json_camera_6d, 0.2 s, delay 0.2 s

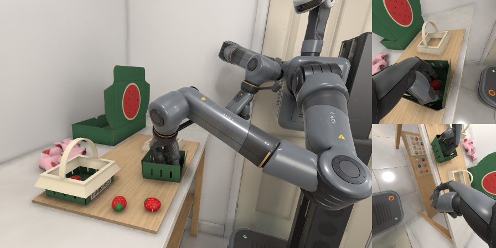R 209 9 741, 26 78 57, -92 39 -11, 0, tips 35 77 94, 30 110 120, 6 40 65, -13 37 59. L -43 132 597, 20 94 28, 52 14 -84, 34, tips 17 -22 123, 26 -73 125, 6 -72 124, -13 -42 59. Base. Camera 1141, 7 -96 -27
{"right": {"position": [0.209, 0.009, 0.741], "rotation": [0.307, 0.490, -0.816, -0.915, 0.388, -0.111], "gripper": 0.000, "thumb": [0.035, 0.077, 0.094], "index": [0.030, 0.110, 0.120], "middle": [0.006, 0.040, 0.065], "ring": [-0.013, 0.037, 0.059]}, "left": {"position": [-0.043, 0.132, 0.597], "rotation": [0.832, -0.315, 0.457, 0.518, 0.142, -0.844], "gripper": 0.034, "thumb": [0.017, -0.022, 0.123], "index": [0.026, -0.073, 0.125], "middle": [0.006, -0.072, 0.124], "ring": [-0.013, -0.042, 0.059]}, "base": [0.000, 0.000, 0.000]}

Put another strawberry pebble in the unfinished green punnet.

{"right": {"position": [0.209, 0.009, 0.741], "rotation": [0.307, 0.491, -0.816, -0.915, 0.387, -0.111], "gripper": 0.000, "thumb": [0.035, 0.077, 0.094], "index": [0.029, 0.110, 0.120], "middle": [0.006, 0.040, 0.065], "ring": [-0.013, 0.037, 0.059]}, "left": {"position": [-0.041, 0.086, 0.574], "rotation": [0.788, -0.317, 0.527, 0.588, 0.135, -0.798], "gripper": 0.038, "thumb": [0.017, -0.019, 0.123], "index": [0.026, -0.075, 0.125], "middle": [0.006, -0.075, 0.124], "ring": [-0.013, -0.040, 0.065]}, "base": [0.000, 0.000, 0.000]}
